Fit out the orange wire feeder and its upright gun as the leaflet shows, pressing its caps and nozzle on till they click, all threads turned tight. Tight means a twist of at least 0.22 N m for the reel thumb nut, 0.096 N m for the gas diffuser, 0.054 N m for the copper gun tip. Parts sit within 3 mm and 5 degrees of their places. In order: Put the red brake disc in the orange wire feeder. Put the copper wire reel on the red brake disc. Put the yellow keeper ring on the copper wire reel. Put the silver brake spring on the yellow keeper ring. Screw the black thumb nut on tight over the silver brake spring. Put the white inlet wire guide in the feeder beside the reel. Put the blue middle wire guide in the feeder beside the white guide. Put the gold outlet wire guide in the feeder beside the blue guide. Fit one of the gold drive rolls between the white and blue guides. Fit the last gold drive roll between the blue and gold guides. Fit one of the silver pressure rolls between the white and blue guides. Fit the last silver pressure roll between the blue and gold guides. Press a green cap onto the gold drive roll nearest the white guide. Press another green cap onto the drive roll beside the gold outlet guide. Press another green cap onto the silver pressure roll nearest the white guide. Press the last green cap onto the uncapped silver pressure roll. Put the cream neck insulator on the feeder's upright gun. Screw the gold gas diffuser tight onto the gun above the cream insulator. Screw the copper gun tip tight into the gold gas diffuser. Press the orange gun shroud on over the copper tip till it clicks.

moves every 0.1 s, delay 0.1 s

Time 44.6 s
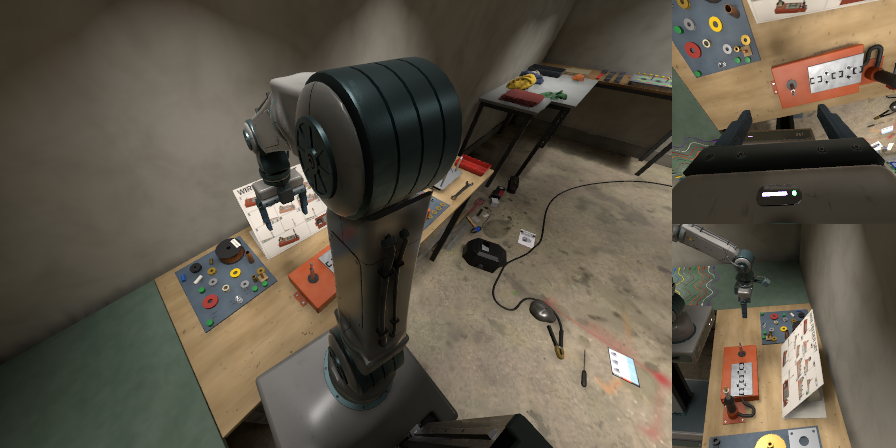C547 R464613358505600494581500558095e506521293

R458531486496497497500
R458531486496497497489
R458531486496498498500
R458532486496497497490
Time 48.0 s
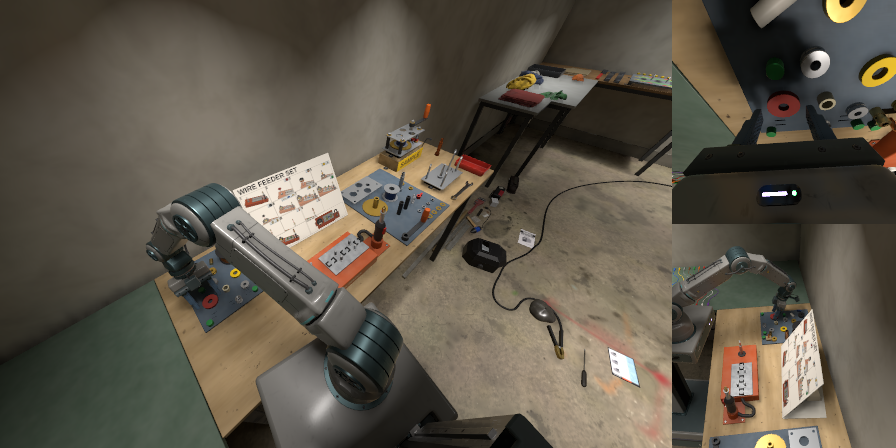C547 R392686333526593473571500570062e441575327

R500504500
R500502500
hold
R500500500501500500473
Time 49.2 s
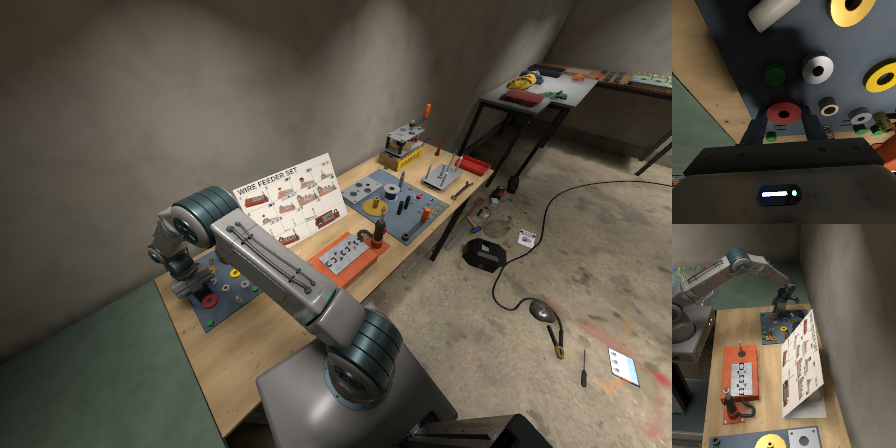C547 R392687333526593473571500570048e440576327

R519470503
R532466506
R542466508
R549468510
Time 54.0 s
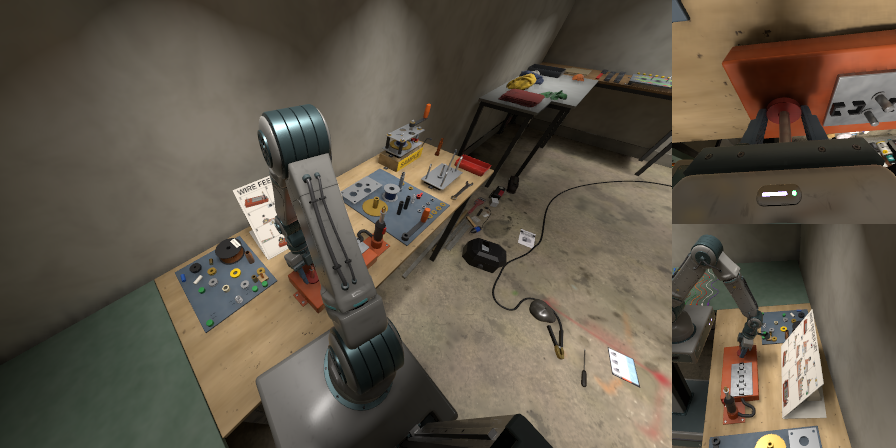C547 R479678352526593473572500570048e484543336

hold
R500500500500500500510
R500499500
R500494500
R498487500
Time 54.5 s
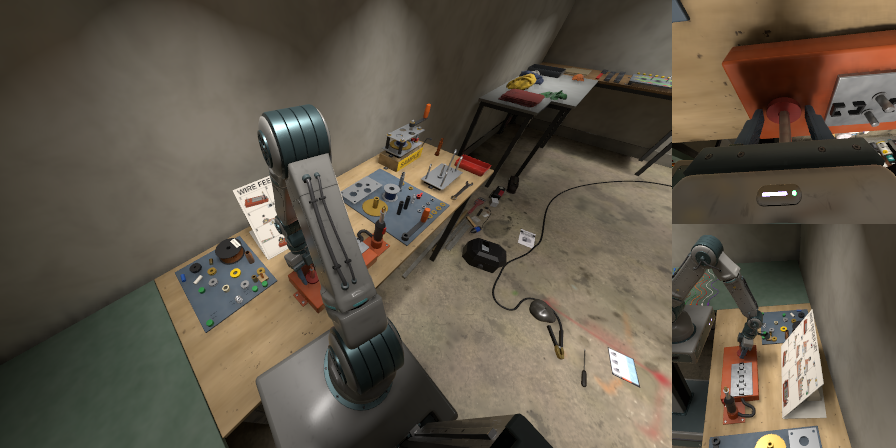C547 R479678352526593473572500570058e484543336

R489483501500500501500
R476483503501500501500
R460487504502500502500
R450491505504500503508
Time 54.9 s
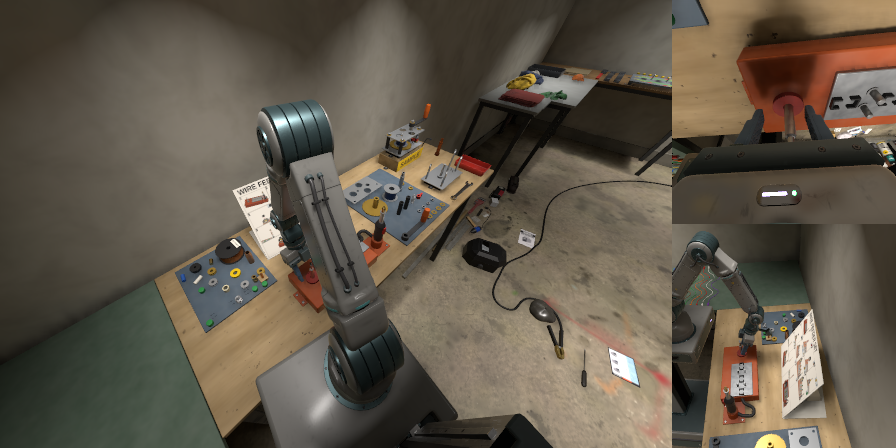C547 R475672352525593474572500570058e485540332

R445495506505500505500
R445497507505500505519
R445498509505500505500
R445498511505500505518
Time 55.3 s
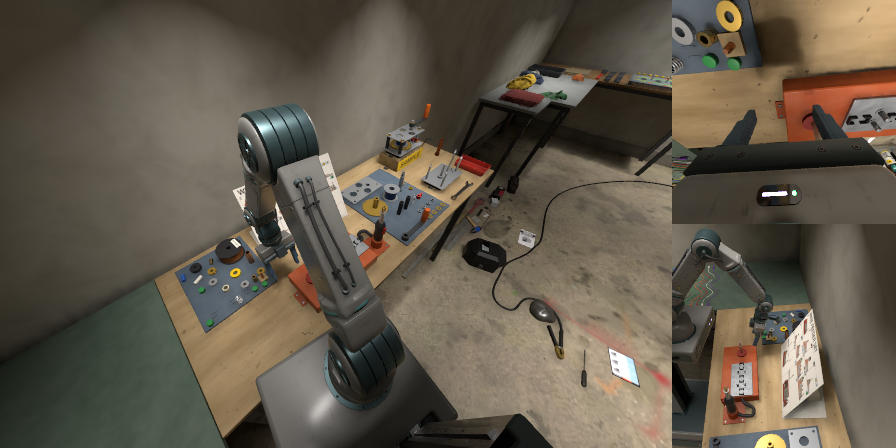C547 R454669354520596479572500570085e478541330

R446498515505500506500
R447498518506500506507
R448498522506500506500
R449498525506500506500
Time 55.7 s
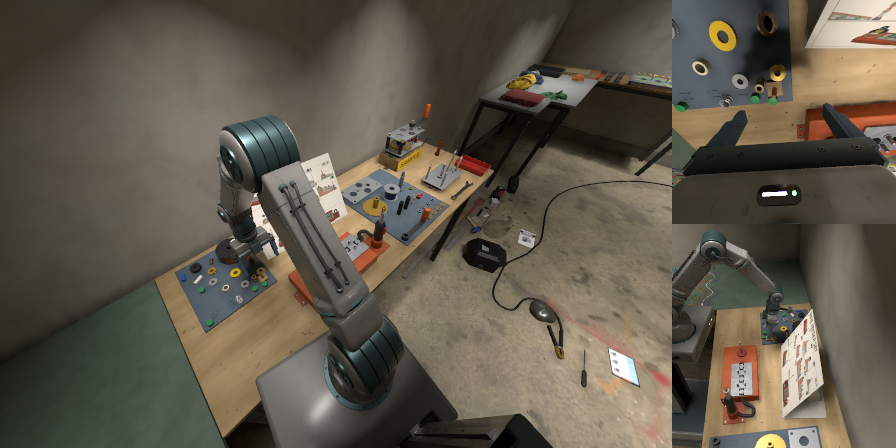C547 R432668360513598486572500570110e471546330

R452498528506500506500
R454498531506500505500
R454498532505500505500
R455500532505500505500
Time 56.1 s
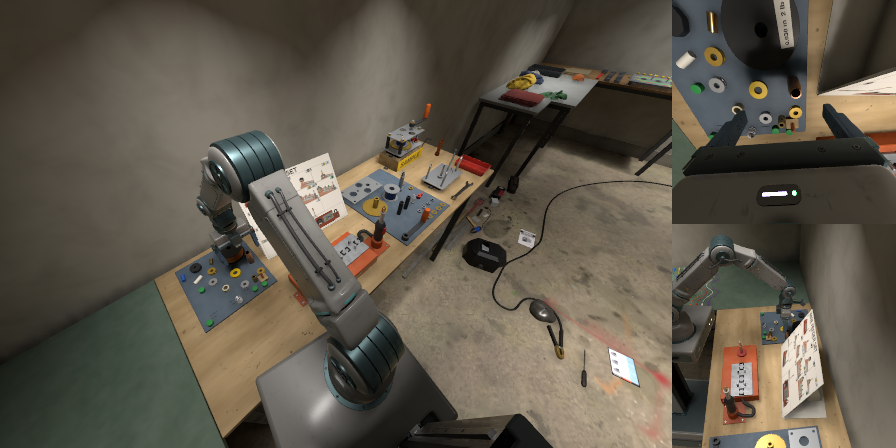C547 R412667370506600494572500570110e463553332

R462502528504500504500
R470503522503500503500
R480504515
R487505510501500501500
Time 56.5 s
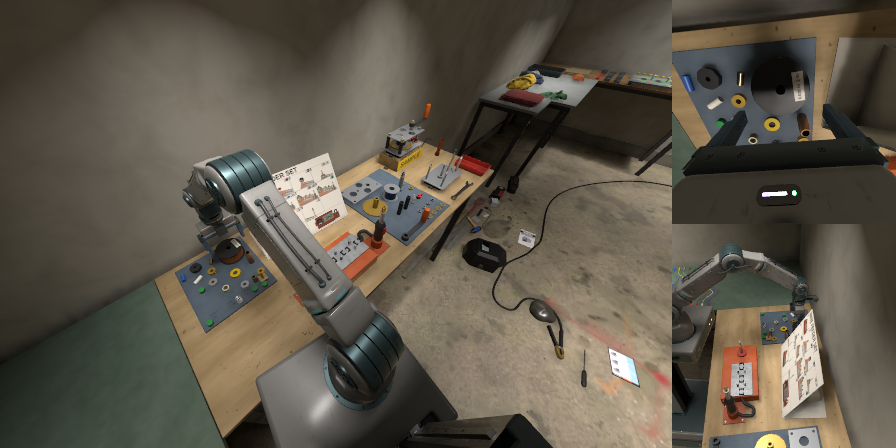C547 R396668381501600499572500570110e456563336

R494505506
R497504503
hold
R500501500
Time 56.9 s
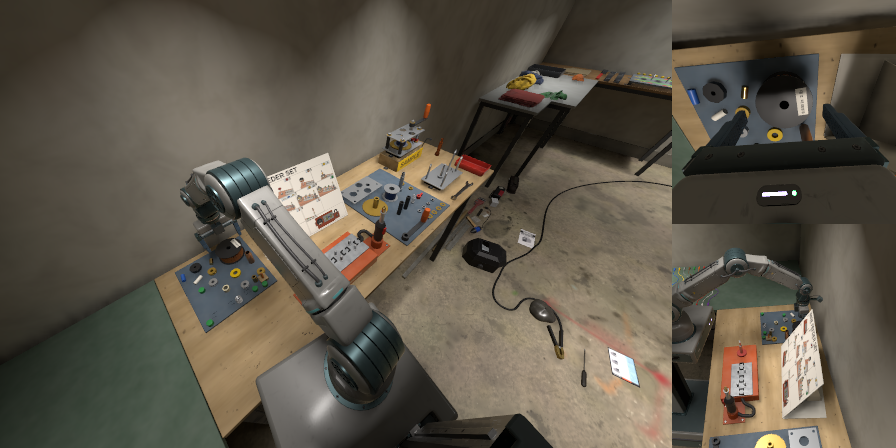C547 R393670384500600500572500570110e454568338

hold
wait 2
R501506499
R502514498
R502525498
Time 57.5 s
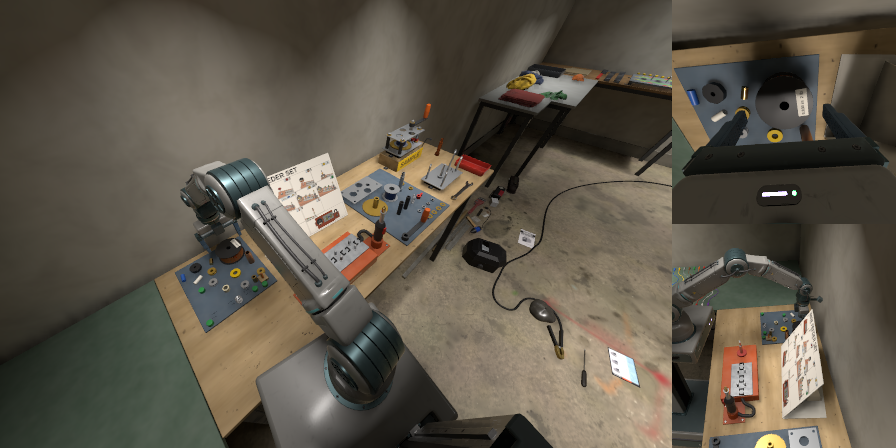C547 R393671384500600500572500570110e454568338

R501530499
R501528500
R501520500
R500511500
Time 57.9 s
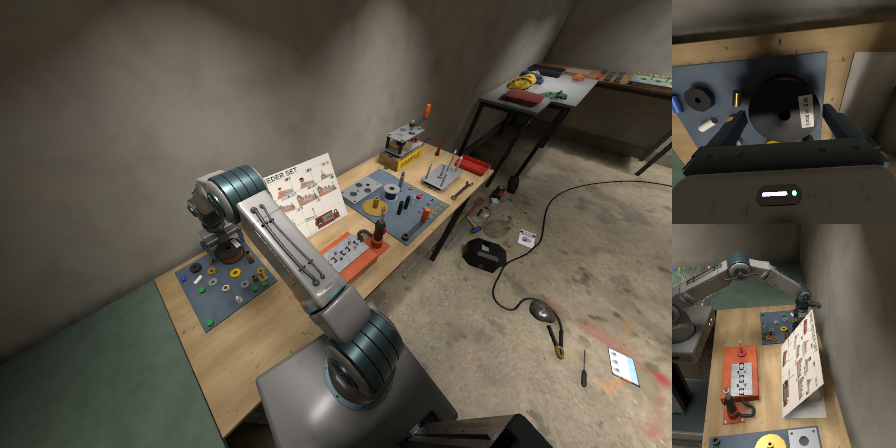C547 R393681383500600500572500570110e452573340

R500506500
hold
hold
R500499500500500500475
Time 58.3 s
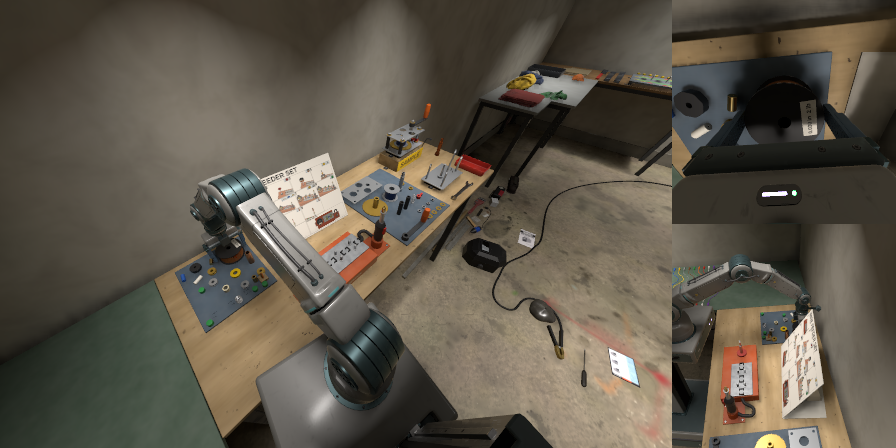C547 R393685383500600500572500570110e451575340

hold
hold
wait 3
R500493500
R501485500
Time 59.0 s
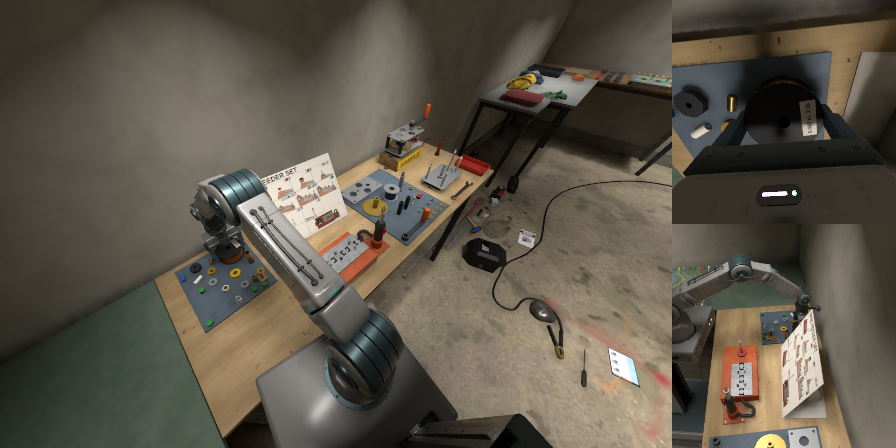C547 R393685384500600500572500570099e451575340

R502470500
R504458498
R511447495
R520445492
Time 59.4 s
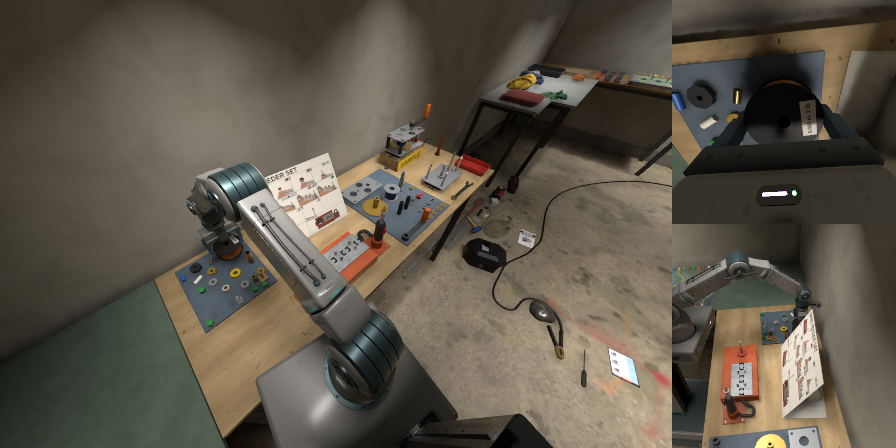C547 R394676383500600500572500570099e453570338

R531448489
R539456486
R544464483
R548469481
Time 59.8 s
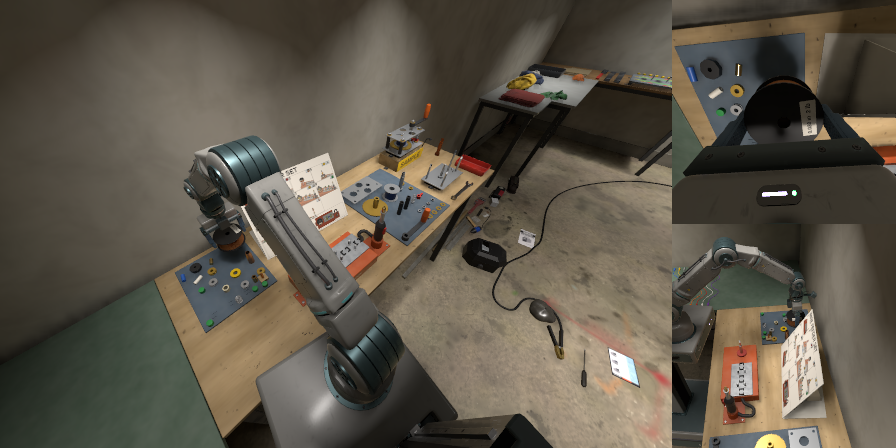C547 R405657379500600500572500570099e464552332

R551474480
R552478480
R553483479
R554485479
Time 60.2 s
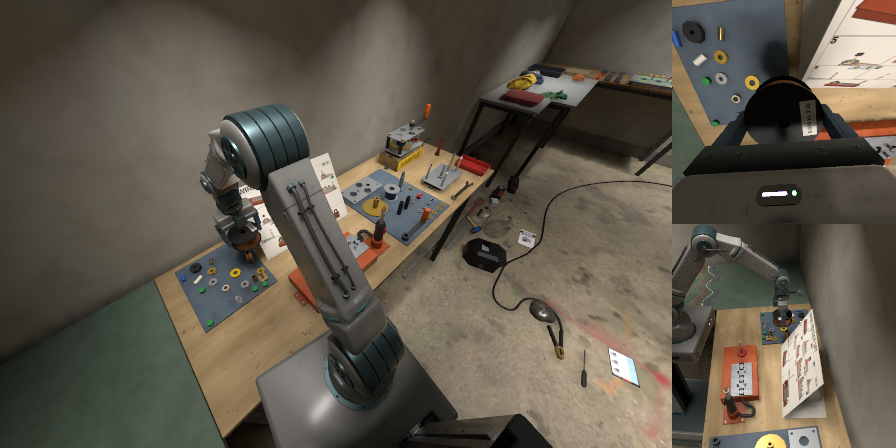C547 R425647372500600500572500570099e478538323

R555487479
R555488479
R554490479
R554491479
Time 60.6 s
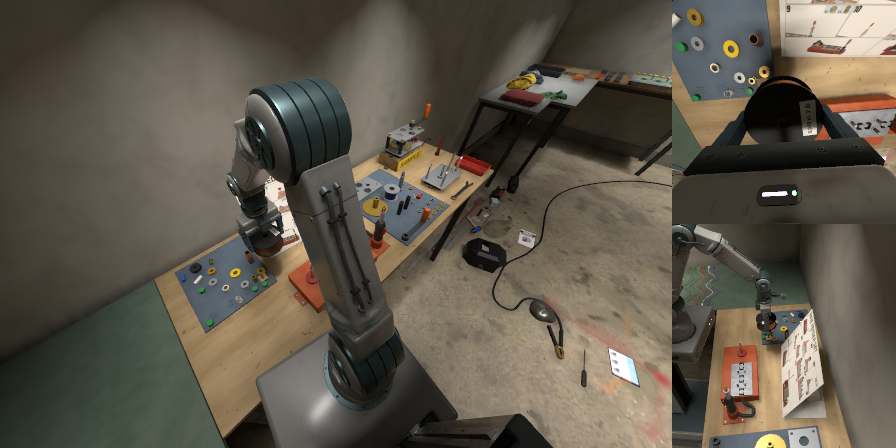C547 R446643364500600500572500570099e492528313

R554494479
R554497479
R546501482
R535504486
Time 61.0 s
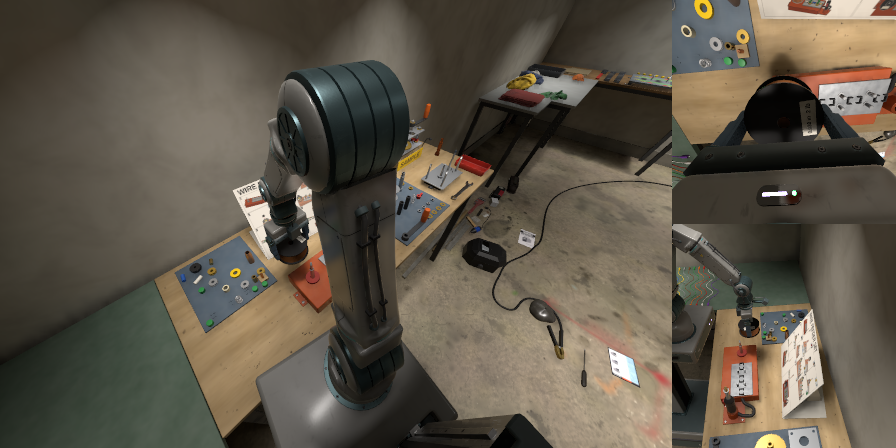C547 R468641356500600500572500570099e503523301

R522508492500500500500
R513509495
R506506498
R502502499
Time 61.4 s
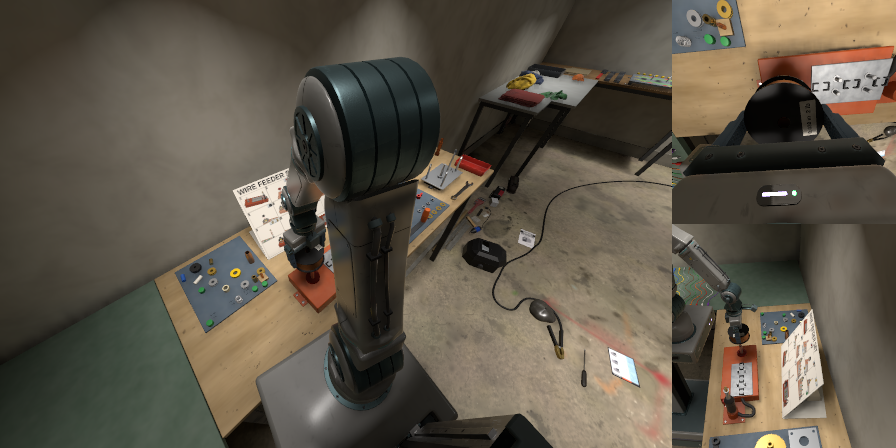C547 R479645352500600500572500570099e506522298

R500499500
R500498500
hold
hold
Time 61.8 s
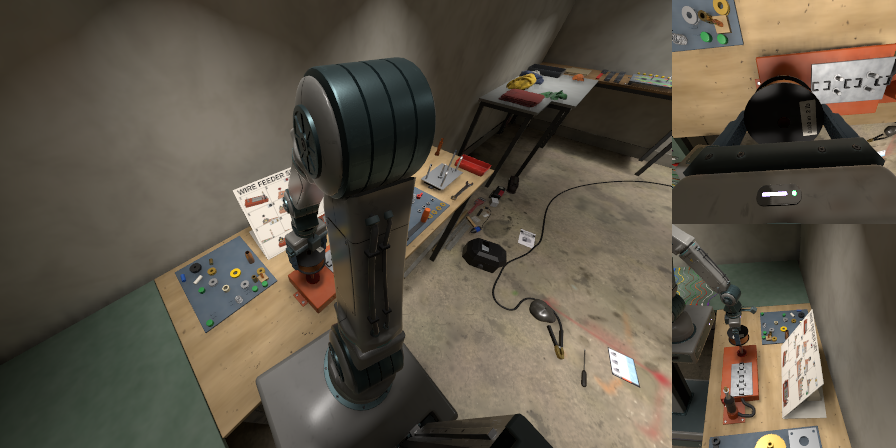C547 R479647352500600500572500570099e506522299

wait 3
R500500501
R501504501
R501511501
R500517500
R500521499
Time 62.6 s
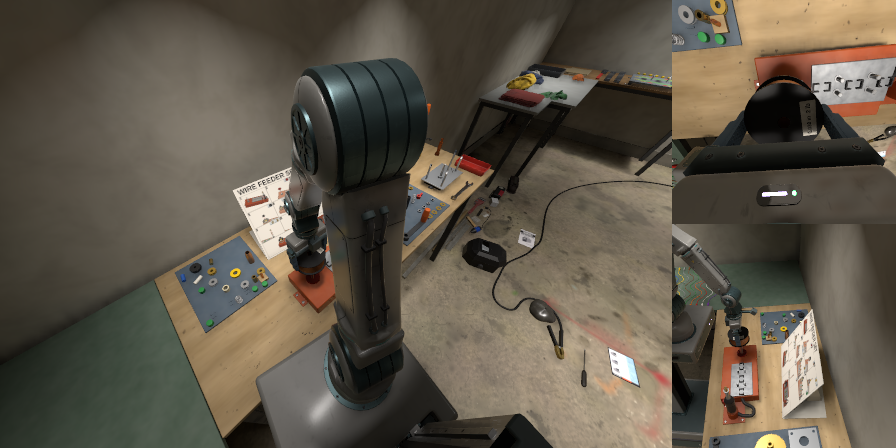C547 R479649352500600500572500570099e505523302

R500522500
R501521500
R500521500
R500521499
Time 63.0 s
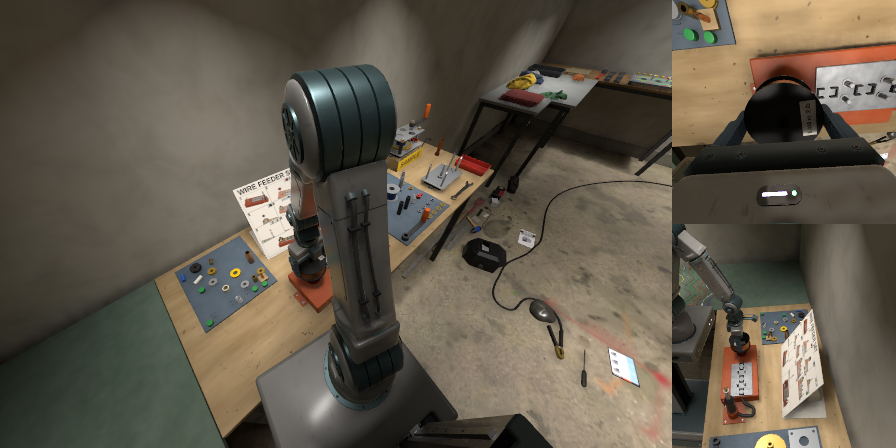C547 R479659352500600500572500570099e500526311

R500521499
R501517500
R501512500
R500507500
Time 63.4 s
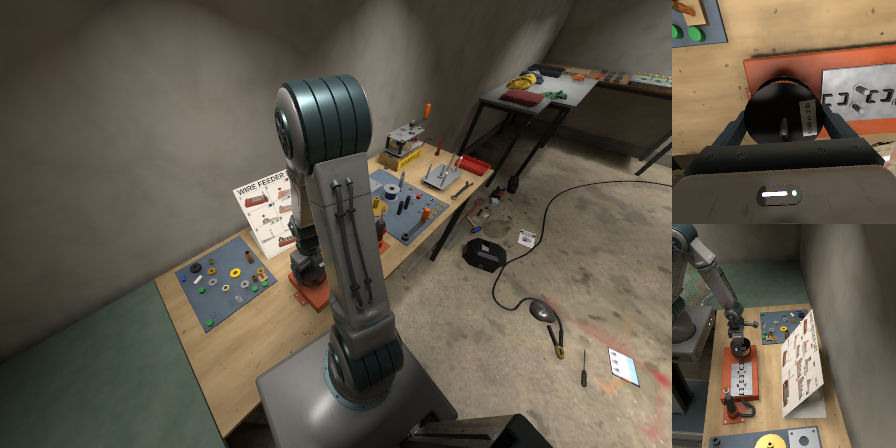C547 R479669352500600500572500570099e496530319

R500504500
R500502500
R500500500
hold
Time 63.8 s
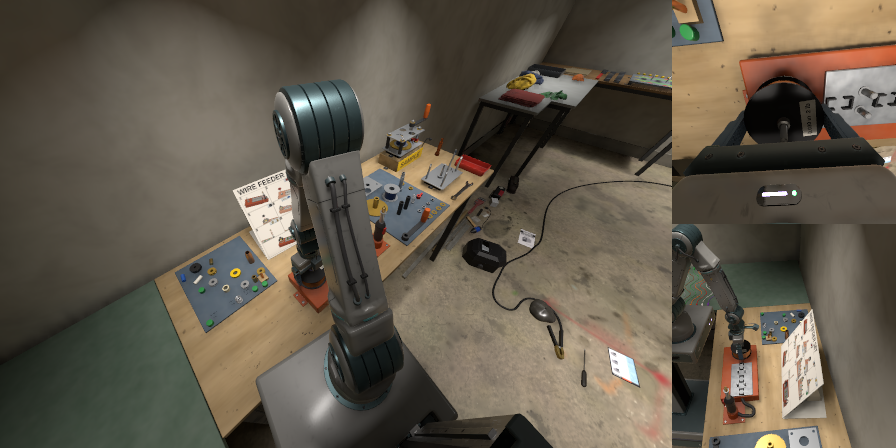C547 R479672352500600500572500570099e495532323

hold
R500497500
hold
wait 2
R500501500500500500510
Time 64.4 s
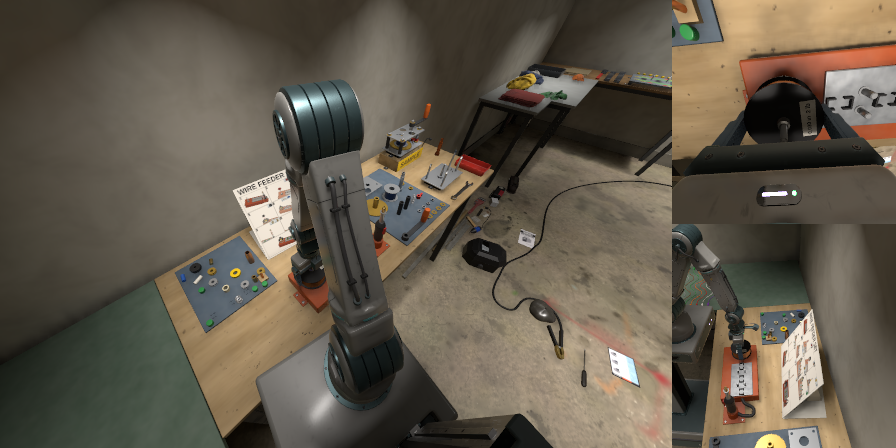C547 R479672352500600500572500570099e495532323

R500501500500500500509
R500495499
R499487500
R492480500
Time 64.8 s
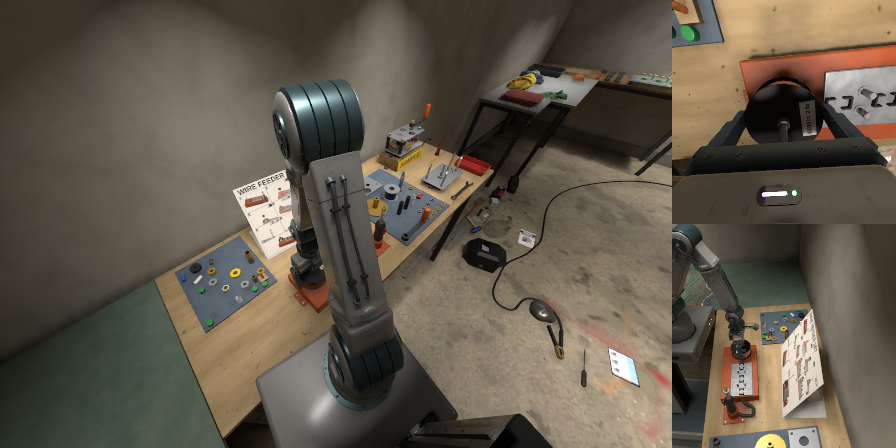C547 R479671352500600500572500570108e495531322

R482477502
R466481504
R452487505500500500482
R446495506
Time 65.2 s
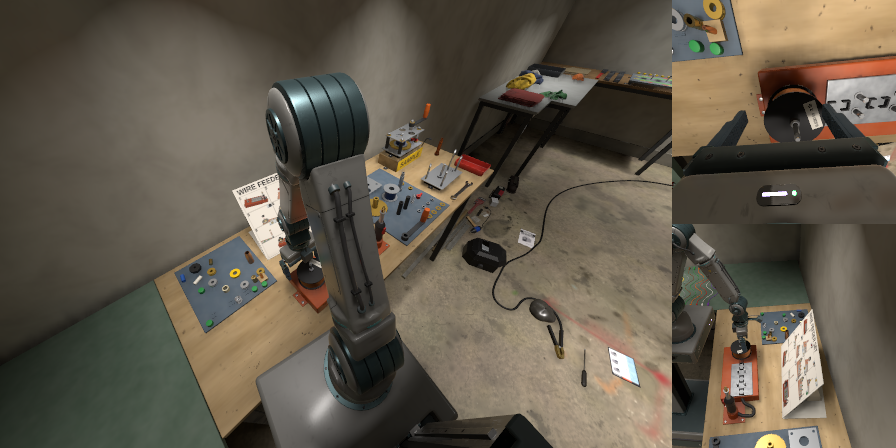C547 R469663353500600500572500570106e495528315

R446500508500500500476
R447503508
R446504508500500501482
R446506507
